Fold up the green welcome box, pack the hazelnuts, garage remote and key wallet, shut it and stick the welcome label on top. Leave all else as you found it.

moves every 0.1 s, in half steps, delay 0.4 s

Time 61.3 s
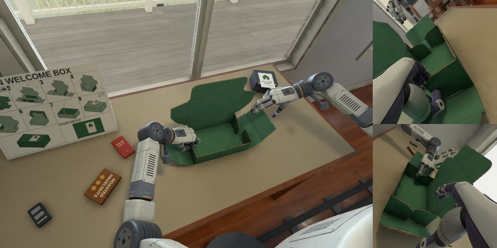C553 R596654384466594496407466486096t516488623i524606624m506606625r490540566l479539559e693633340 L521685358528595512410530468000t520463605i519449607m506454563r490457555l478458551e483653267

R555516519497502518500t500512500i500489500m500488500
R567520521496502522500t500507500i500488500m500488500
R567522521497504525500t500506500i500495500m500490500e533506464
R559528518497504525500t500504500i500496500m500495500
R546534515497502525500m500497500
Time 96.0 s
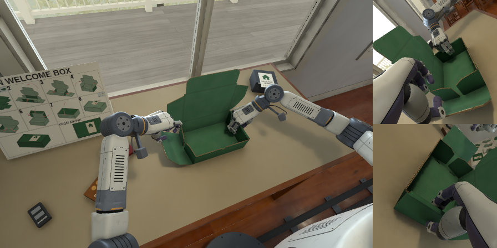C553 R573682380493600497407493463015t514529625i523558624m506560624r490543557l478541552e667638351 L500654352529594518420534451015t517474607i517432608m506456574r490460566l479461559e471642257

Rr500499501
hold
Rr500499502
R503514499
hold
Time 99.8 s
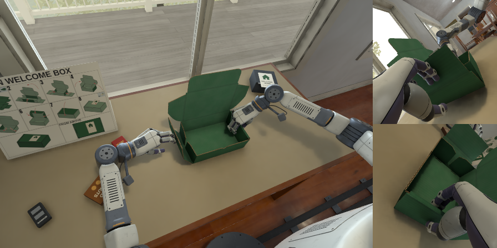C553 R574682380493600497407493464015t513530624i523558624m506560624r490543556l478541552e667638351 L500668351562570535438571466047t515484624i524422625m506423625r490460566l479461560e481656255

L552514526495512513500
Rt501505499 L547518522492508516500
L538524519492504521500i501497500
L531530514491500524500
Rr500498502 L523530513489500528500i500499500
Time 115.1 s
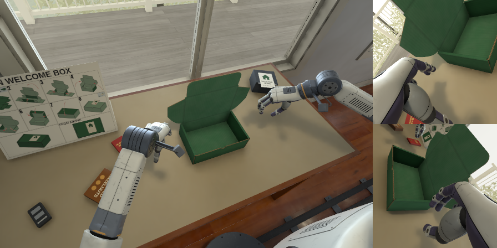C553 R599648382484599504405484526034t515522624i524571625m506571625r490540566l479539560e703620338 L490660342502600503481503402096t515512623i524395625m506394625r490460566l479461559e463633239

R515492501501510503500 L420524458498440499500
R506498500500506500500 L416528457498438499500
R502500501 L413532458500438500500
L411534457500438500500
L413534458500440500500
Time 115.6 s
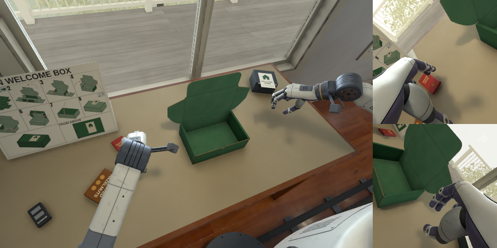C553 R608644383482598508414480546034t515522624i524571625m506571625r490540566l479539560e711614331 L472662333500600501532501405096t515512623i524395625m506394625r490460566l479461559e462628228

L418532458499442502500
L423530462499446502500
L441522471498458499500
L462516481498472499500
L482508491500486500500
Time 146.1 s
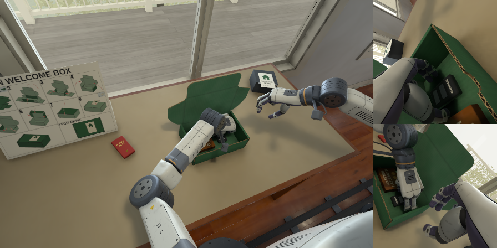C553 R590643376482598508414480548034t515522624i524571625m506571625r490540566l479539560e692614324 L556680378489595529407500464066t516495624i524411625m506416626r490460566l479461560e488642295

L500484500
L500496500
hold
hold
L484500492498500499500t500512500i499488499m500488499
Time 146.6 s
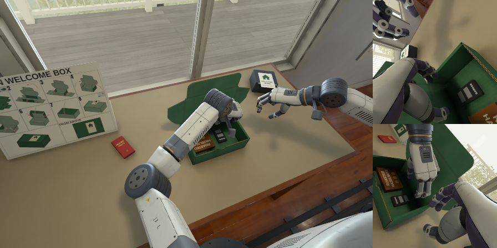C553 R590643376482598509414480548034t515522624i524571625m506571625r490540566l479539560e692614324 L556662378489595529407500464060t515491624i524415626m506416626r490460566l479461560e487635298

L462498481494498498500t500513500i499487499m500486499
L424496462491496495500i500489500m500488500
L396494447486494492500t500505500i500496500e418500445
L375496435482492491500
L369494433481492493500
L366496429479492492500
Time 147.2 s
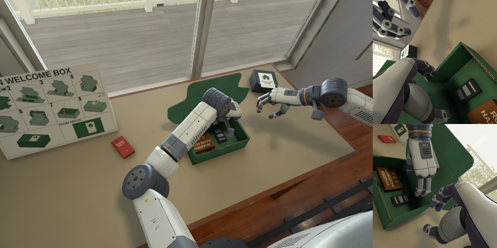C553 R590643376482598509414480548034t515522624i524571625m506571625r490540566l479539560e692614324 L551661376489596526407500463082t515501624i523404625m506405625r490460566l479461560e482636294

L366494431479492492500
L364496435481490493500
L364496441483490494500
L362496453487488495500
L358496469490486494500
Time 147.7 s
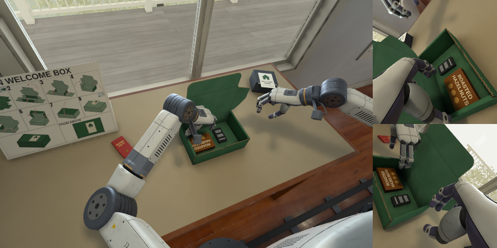C553 R590643376482598509414480548034t515522624i524571625m506571625r490540566l479539560e692614324 L521660359495599512410501457087t515504624i524403625m506402626r490460566l479461560e461635276

L354500485494484498500
L355504498496482499500
L365516512497482501500e487480489
L380532529500482500500e498486510
L399554547499484502500
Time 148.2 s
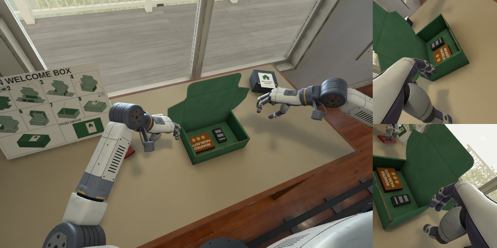C553 R590643375482598509414480548034t515522624i524571625m506571625r490540566l479539560e692614324 L487659347500600501415501448087t515504624i524403625m506402626r490460566l479461560e450631259

L420568557499484502500
L448560551499488502500
L469542535501492503500
L487520518
L495508507
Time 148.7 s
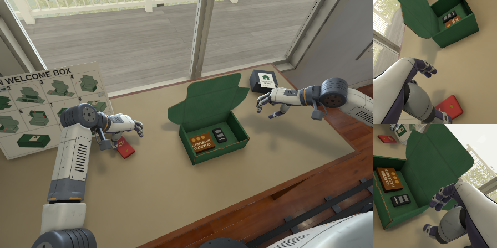C553 R590643375482598509414480548034t515522624i524571625m506571625r490540566l479539560e692614324 L456666353501600500423500436087t515504624i524403625m506402626r490460566l479461560e451629263

hold
hold
hold
hold
L501510498t500495500i500505500m500504500
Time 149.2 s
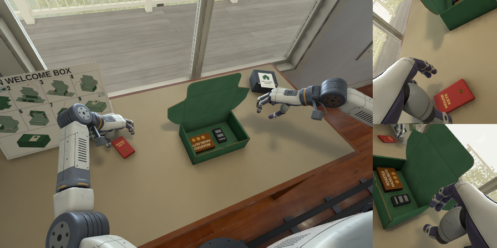C553 R590643375482598509414480548034t515522624i524571625m506571625r490540566l479539560e692614324 L450674359500600500427500432087t515504624i524403625m506402626r490460566l479461560e453629268

L501520498
L499538497i500505500m500504500
L498548499t500496500i500505500m500505500
L501556498t500496500i500505500
L502554501t500496500i500505500m500505500
L502540501t500496500i500505500m500505500
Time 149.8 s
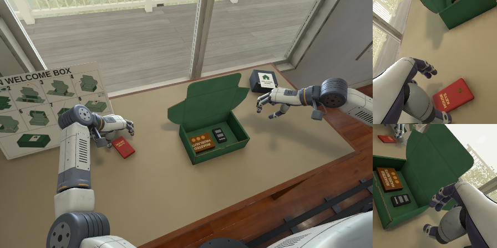C553 R590643375482598509414480548034t515522624i524571625m506571625r490540566l479539560e692614324 L451676358500600500427500432079t515500625i524407625m506405626r490460566l479461560e454631267

L500528500t500496500i500505500m500505500
L498514499t500496500i500505500m500505500
L500506500t500496500i500505500m500505500
L500502500t500496500i500505500m500505500
L500504500t500496500i500505500m500505500
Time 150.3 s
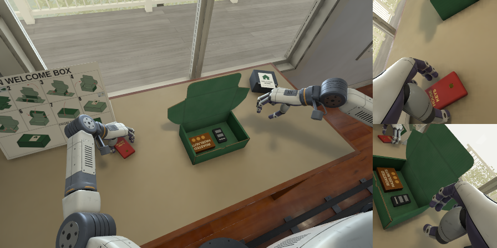C553 R590643376482598509414480548034t515522624i524571625m506571625r490540566l479539560e692614324 L451688358500600500427500432067t515495625i524414625m506412626r490460566l479461560e456635268

Lt500496500i500505500m500505500
Lt500496500i500505500m500505500
Lt500501500i500499500m500505500
Li500499500m500505500
Lm500505500
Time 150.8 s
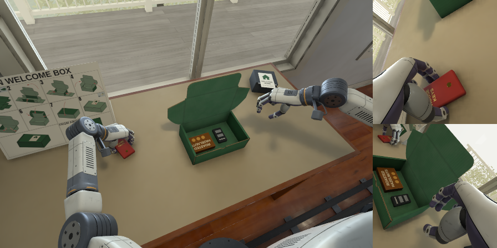C553 R590643375482598509414480548034t515522624i524571625m506571625r490540566l479539560e692614324 L451689358500600500427500432055t515490625i524421625m506418625r490460566l479461560e457635268

Lt500496500i500502500m500502500
Lt500487499i499506499m500505499r500500498l500499498
Lt501478497i499510498m500508497r500500497l500500497
Lt501477496i499511498m500510497
L500498500t501477496i499512498m500512497r500500497l501500497
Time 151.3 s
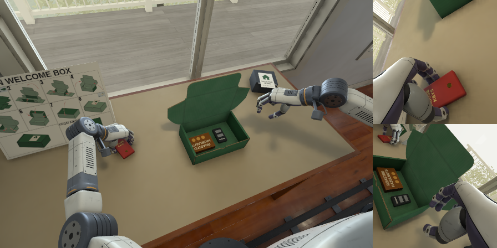C553 R590643375482598509414480548034t515522624i524571625m506571625r490540566l479539560e692614324 L451689358500600500427500432053t515490625i524422625m506423626r490460566l479461560e457635268

L502486501r500500497
L502462501i499512498m500512497l501499498
L501432496r500500497l500500498
L511412487500502500500e473470477
L526404471500506500500t502478497r500499497l500500498
L548408458501512498500
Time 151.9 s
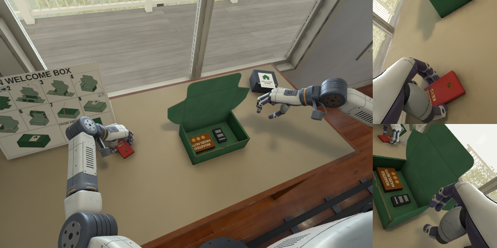C553 R590643376482598508414480548034t515522624i524571625m506571625r490540566l479539560e692614324 L451688358500600500427500432046t515486624i523425625m506425625r490460561l479461555e456635268

L567414449501514498500
L588434450498516499500r499499498l500499499
L608454464498518499500
L623478481498520499500
L634492498499518497500r500498499l500499499
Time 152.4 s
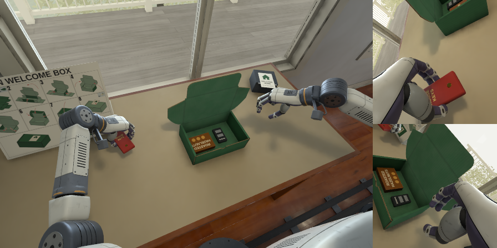C553 R590643376482598508414480548034t515522624i524571625m506571625r490540566l479539560e692614324 L457667352500600501423500436045t515486624i523425625m506425625r490459558l479460553e449629259

L634500509499518497500e524516539
L632502519501516498500e530514555
L623504530500516500500e539510566
L621506542500514500500
L617506553500512500500
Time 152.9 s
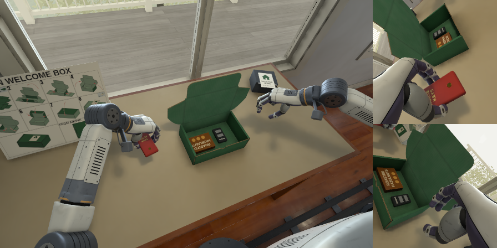C553 R590643376482598509414480548034t515522624i524571625m506571625r490540566l479539560e692614324 L485659347500600500415500448045t515486624i523425625m506425625r490457556l478459551e451631261

L614508559500512500500
L610508559500512500500
L605514555501512498500
L582522542503508499500
L548534525
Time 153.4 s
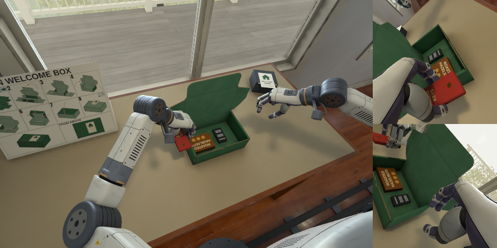C553 R590643376482598509414480548034t515522624i524571625m506571625r490540566l479539560e692614324 L515660356500600500409499459045t515486624i523425625m506425625r490457556l478459551e463634280

L520532510
hold
hold
hold
hold
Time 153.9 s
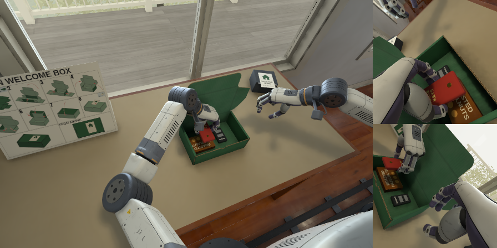C553 R590643376482598509414480548034t515522624i524571625m506571625r490540566l479539560e692614324 L535666367500600500406500465045t515486624i523425625m506425625r490457556l478459551e476636291

L499522497
L499546497500498500500
L499566497
L500566500
L500556500
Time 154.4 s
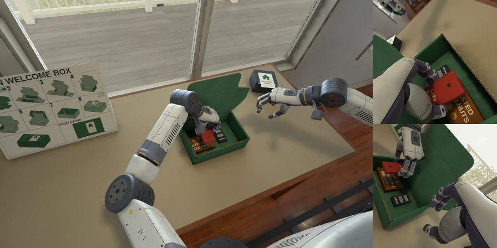C553 R590643376482598509414480548034t515522624i524571625m506571625r490540566l479539560e692614324 L535667367500600500406500465045t515486624i523425625m506425625r490457556l478459551e476636290

L503542499t501478496i500510499m499510498
L500524500
hold
L500502500
hold
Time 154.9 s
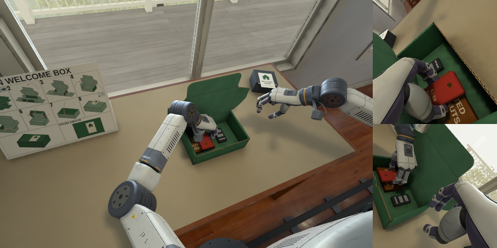C553 R590643376482598509414480548034t515522624i524571625m506571625r490540566l479539560e692614324 L535681366500600500406500465045t515486624i523425625m506425625r490457556l478459551e478642287

hold
Lt501489499i499505499m500505499
Lt500499500i500499500m500500501
Lt500502500i500498500m500498500
Lt500504500i500496500m500496500
Lt500508500i500488500m500488500r500501502l500501501
Lt500508500i500487500m500487500r500504504l501503503
Lt500508499i500488499m500487499r500501505l501502505
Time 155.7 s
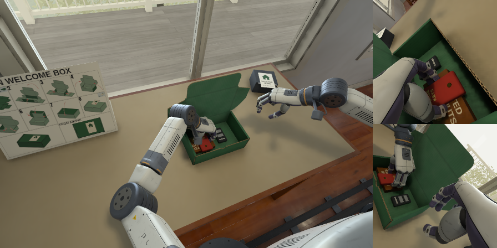C553 R590643375482598509414480548034t515522624i524571625m506571625r490540566l479539560e692614324 L535683366500600500407500465048t515487625i524424625m506425626r490457556l478459551e478643287

Lt500501500i500496500m500491500r500501503
L500500500t500498500i500501500m501494500r500499505l500500502
L500498500t500497500i500503500l500500502
Lt500493500i499504500m500503500r500501504l500500503
L500496500t501485500i499507501m500510500r500501500l501499501
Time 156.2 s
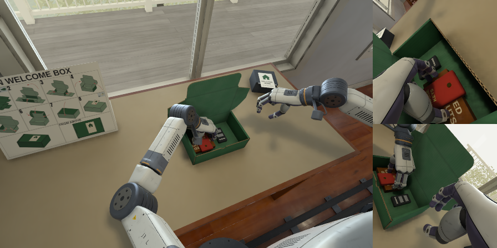C553 R590643375482598509414480548034t515522624i524571625m506571625r490540566l479539560e692614324 L535683366500600501406500465071t515497624i524410625m506411625r490459560l479461555e478643287

L500476500t501478498i499511500m499515499r500500497l501499498
L500438500t500504500i500499500m500502500r500500501l500500502e487470512
L500412500l500500502
L500406500t499513500i501495499m500495500r500500502l500501503
L498424499t500506500r500500501
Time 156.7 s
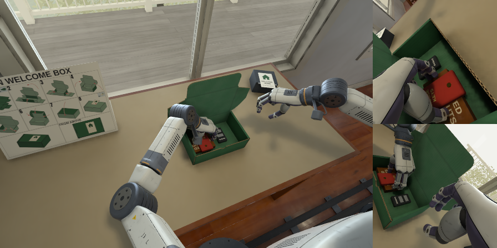C553 R590643376482598509414480548034t515522624i524571625m506571625r490540566l479539560e692614324 L535683366500600500406500465057t515487624i523416626m506413625r490460564l479461558e478642287

L500446500t500501500i500499500m500499500r500500501
L500472500
L500488500
Li500501500m500501500
hold
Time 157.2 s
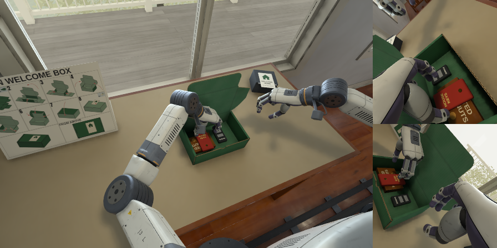C553 R590643375482598509414480548034t515522624i524571625m506571625r490540566l479539560e692614324 L535664366500600501406500465068t515495624i524412625m506412625r490460565l479461559e475634291

hold
B500495500
B500483499
B500468499
B500458499
B501456499
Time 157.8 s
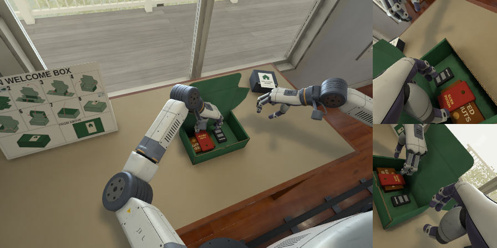C553 R590643376482598509414480548034t515522624i524571625m506571625r490540566l479539560e693614324 L535661366500600500406500465066t515494624i524413625m506413625r490460566l479461560e476633291

B501465498
B500483499
L491500496
hold
hold
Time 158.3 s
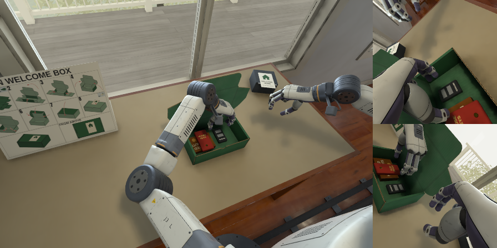C553 R609643383482598509415480548034t515522624i524571625m506571625r490540566l479539560e711614331 L554661374500600500406500465066t515494624i524413625m506413625r490460566l479461560e494633299

hold
hold
hold
hold
hold
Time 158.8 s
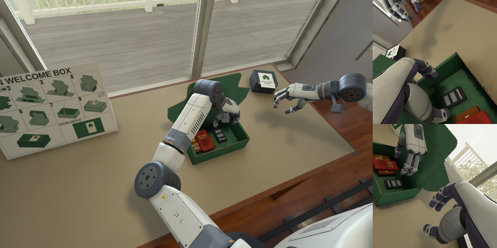C553 R609643383482598509414480548034t515522624i524571625m506571625r490540566l479539560e712614331 L554661374500600500406500465066t515494624i524413625m506413625r490460566l479461560e494633299

hold
hold
R492494499500502500500t500503500i500498500m500498500 L486496491501494498500
R480484497502506501500t500504500i500499500m500499500r500500499 L467490479503486499500
R459470491503512503500t500502500i500498500m500498500r500501500 L435480462504474495500
